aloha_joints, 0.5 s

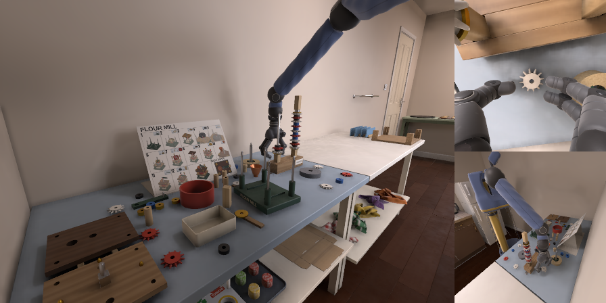R joints 60 106 -117 72 -37 22 53, 110 -1077 39, 0 1 -100, 97 22 0, 51, tips 0 -37 161, 15 36 162, -15 36 162. Torso joints 797. Base. Camera 608 9 376, -19 -95 -25, -98 20 -1
[1.051, 1.841, -2.039, 1.254, -0.649, 0.391, 0.918, 0.33, 0.000, -0.037, 0.161, 0.015, 0.036, 0.162, -0.015, 0.036, 0.162, 0.797, 0.000, 0.000, 0.000]

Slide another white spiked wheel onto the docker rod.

[1.058, 1.820, -2.079, 1.238, -0.613, 0.399, 0.937, 0.32, 0.000, -0.036, 0.160, 0.015, 0.035, 0.161, -0.015, 0.035, 0.161, 0.797, 0.000, 0.000, 0.000]
